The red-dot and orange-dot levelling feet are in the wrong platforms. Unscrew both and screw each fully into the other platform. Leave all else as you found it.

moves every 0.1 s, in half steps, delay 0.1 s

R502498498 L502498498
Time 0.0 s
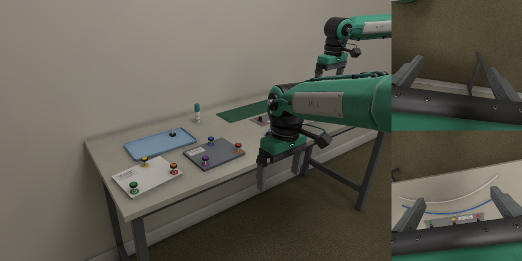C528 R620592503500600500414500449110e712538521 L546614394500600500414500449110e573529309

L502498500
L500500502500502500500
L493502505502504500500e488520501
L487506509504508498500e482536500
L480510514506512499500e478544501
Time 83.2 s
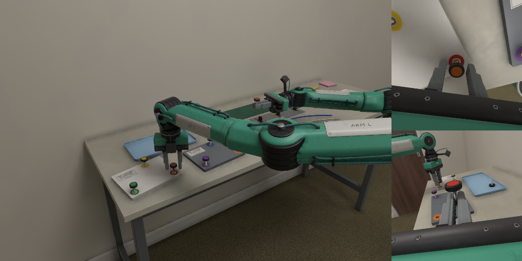C528 R554612516407500464464500593005e695609507 L475642453500600500600500492033e546584391

L504496498500610500500e502492514
L504496498500612500500
L504496498502612500500
L504498498502612500500
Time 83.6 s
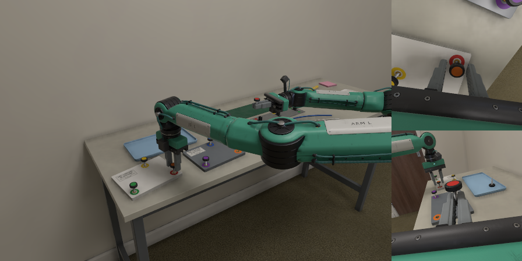C528 R554612516407500464464500593005e695609507 L475642453500600500561500421033e545583391

L502496498500612500500
L504496498500610500500
L506496499500612502500e499492510
L504498498500612502500
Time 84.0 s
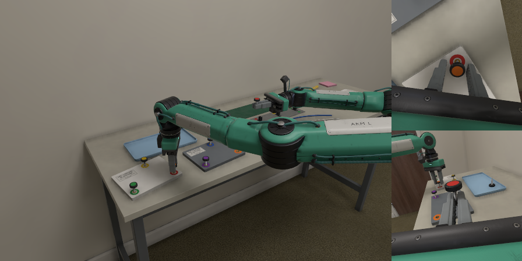C528 R554612516407500464464500593005e695609507 L475642453500600500482500402033e546583392

L502496498500610500500
L504496498500612500500
L504496498502612500500
L504496496502610500500
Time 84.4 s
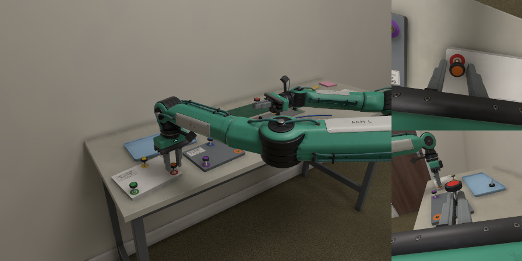C528 R554612516407500464464500593005e695609507 L475642453500600500410500457033e545583391

L504496498500610502500
L504496498500612502500e503494510
L504498498500612500500
L504496498500612500500
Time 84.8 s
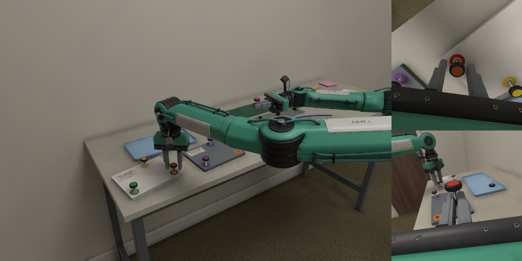C528 R554612516407500464464500593005e695609507 L475642453500600500404500528033e545582391

L504498500502612502500
L504496498502612502500
L504496496500610500500e503492512
L504496498500612500500
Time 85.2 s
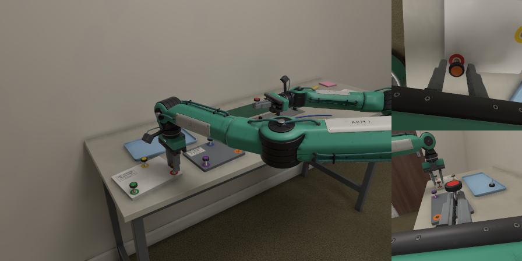C528 R554612516407500464464500593005e695609507 L475642453500600500456500590033e545582391

L502496500502610502500
L504496498502612502500
L504496496500602500495
L504496498500562500500
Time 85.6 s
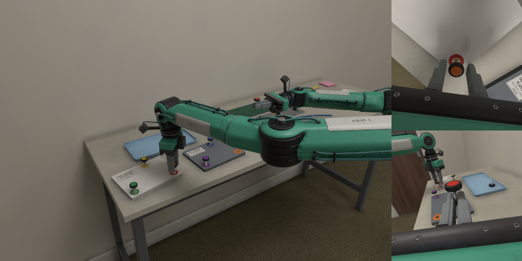C528 R554612516407500464464500593005e695609507 L475642453500600500537500593030e545581390

L504496500500510500495
L504496498500452500500
L504496498500408500495
L504496498500392500500e503500512
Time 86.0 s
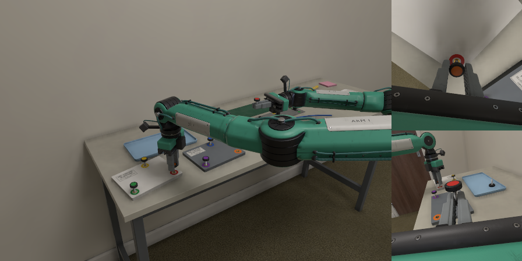C528 R554612516407500464464500593005e695609507 L475642453500600500520500598024e545582391

L504496498500388500495
L504496498500388500500
L504496498498388500500
L504496498498390500500e504500519
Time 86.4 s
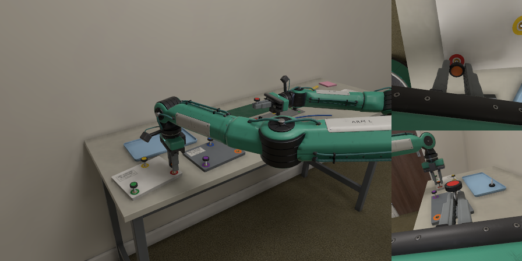C528 R554612516407500464464500593005e695609507 L475642453500600500440500580023e545582391

L504496498500390498500
L504496496500388498500
L504498498498388500500
L504496498498388498500e506496519
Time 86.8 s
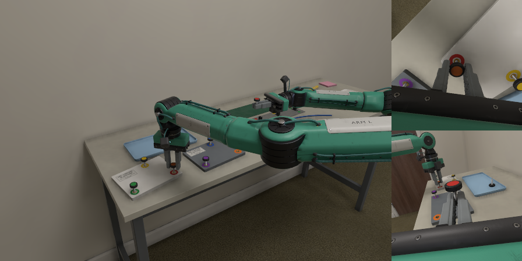C528 R554612516407500464464500593005e695609507 L475642453500600500402500520023e545582391

L504496498500388498500
L504496498500388500500
L504496498500390500500
L504496498500390498500
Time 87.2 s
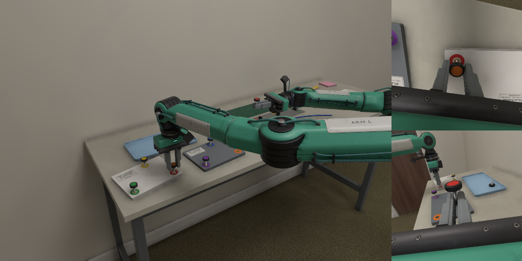C528 R554612516407500464464500593005e695609507 L475641453500600500419500441023e545582391

L504496498500388498500e504498517
L506496499500388500500
L506496499500388500500
L504496498500388500500
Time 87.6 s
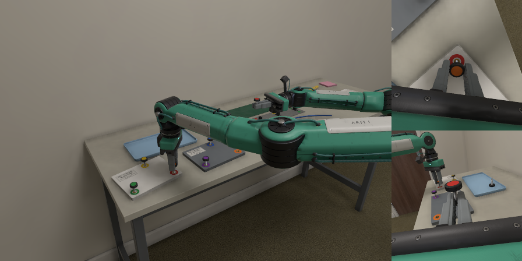C528 R554612516407500464464500593005e695609507 L475641453500600500489500401023e545583391

L504496498500388500500
L504496498500388500500
L504496498500388500500e502498514
L504496498500388500500
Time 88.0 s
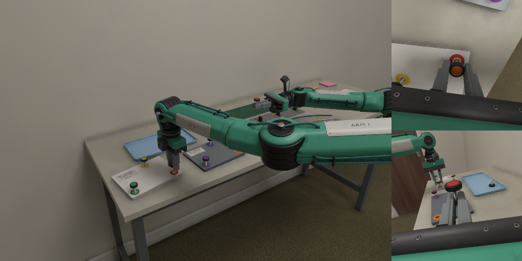C528 R554612516407500464464500593005e695609507 L475641453500600500567500426023e545584391

L504496498500388498500
L504496498500388498500
L504496498500388500500
L504496498498388500500e504498515
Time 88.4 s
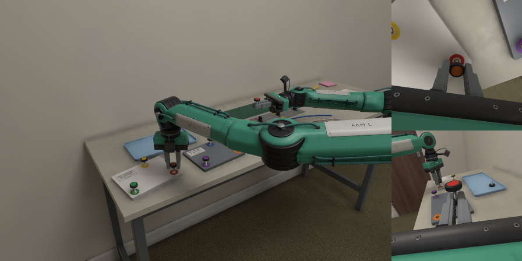C528 R554612516407500464464500593005e695609507 L475641453500600500600500500023e546584391

L504496498500396498500
L504496498500434500500
hold
hold
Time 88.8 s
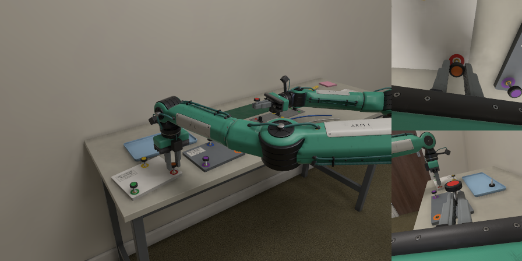C528 R554612516407500464464500593005e695609507 L475641453500600500583500556023e546584391

L504498496500500500500
L504498498500500500510
L504498498500504500500
L504496498500514500500
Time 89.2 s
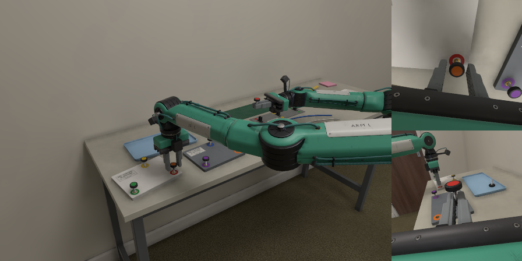C528 R554612516407500464464500593005e695609507 L475642453500600500583500556033e546584391

L504496498500552500500
L504496500500590500500
L504496500500608502500
L504496498502612502500e499492506
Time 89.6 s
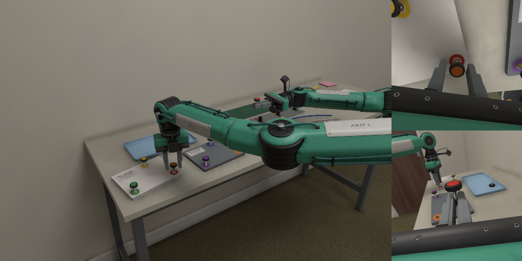C528 R554612516407500464464500593005e695609507 L475641453500600500599500513033e546584392

L504496496502612500500
L504496498500610500500
L504498498500610500500
L504498498500612500500
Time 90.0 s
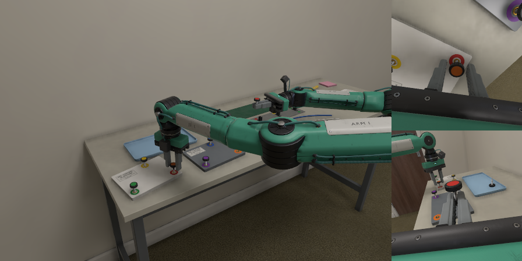C528 R554612516407500464464500593005e695609507 L475641453500600500576500435033e545583391

L504496498500612500500
L504496498500612502500
L504496498502612502500e499492506
L504498498502612500500
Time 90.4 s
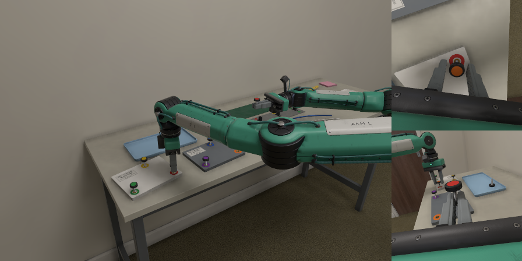C528 R554612516407500464464500593005e695609507 L475642453500600500503500400033e546583392

L504496498500612500500
L504496498500610500500
L504496498500612500500
L504496498500612502500
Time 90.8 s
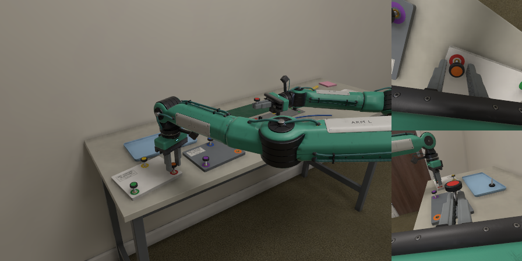C528 R554612516407500464464500593005e695609507 L474642453500600500428500431033e545582391

L504496498500612502500
L504496498500610500500e502494514
L504496498502610500500
L504496498502612500500
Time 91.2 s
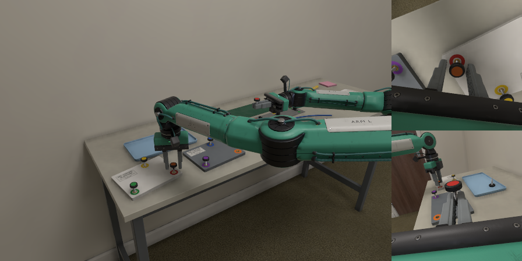C528 R554612516407500464464500593005e695609507 L475642453500600500400500507033e545582392

L504496498500612502500
L504496498500612502500
L504496498500612500500e504494517
L504498498500612500500
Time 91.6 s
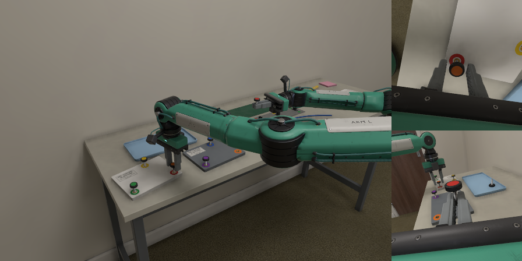C528 R554612516407500464464500593005e695609507 L475641453500600499447501585033e545582391

L504496498502610500500
L504498498502612500500
L502496498502612502500
L504496498502602502495
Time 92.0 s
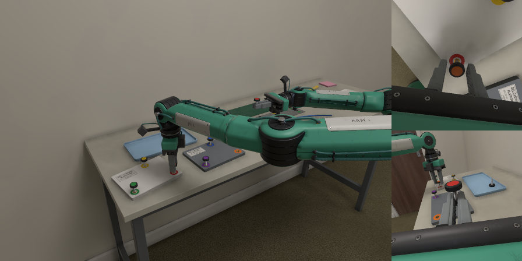C528 R554612516407500464464500593005e695609507 L475642453501600500517500599033e545581391

L504496498500562500500
L504498498500510500495e502494516
L504496500500452500500
L504496498500410500495
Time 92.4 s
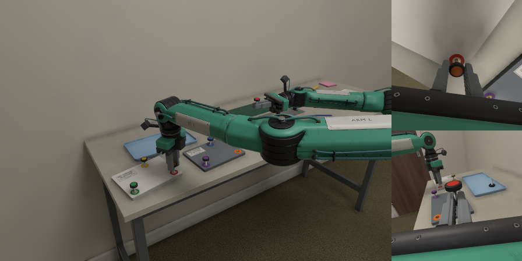C528 R554612516407500464464500593005e695609507 L475641453500600500546500589024e545581391

L504496498500392500500
L504496498500388500495
L504496498500386500500
L504496498498388500500e504498517
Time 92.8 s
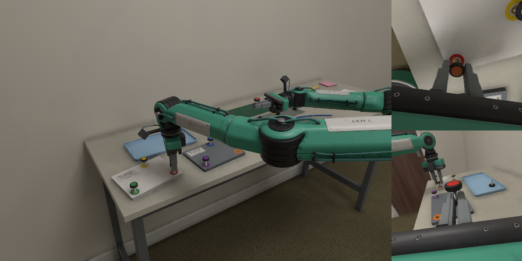C528 R554612516407500464464500593005e695609507 L475641454500600500468500595023e545582391

L504496496498388498500
L504496496500388498500
L504496498500388500500
L504496498498388500500
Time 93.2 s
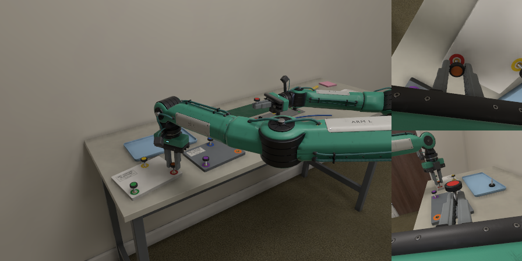C528 R554612516407500464464500593005e695609507 L475641453500600500408500540023e545582391

L504496498500388498500e504498517
L504496498500388498500
L504496498500388498500
L506496499500390498500
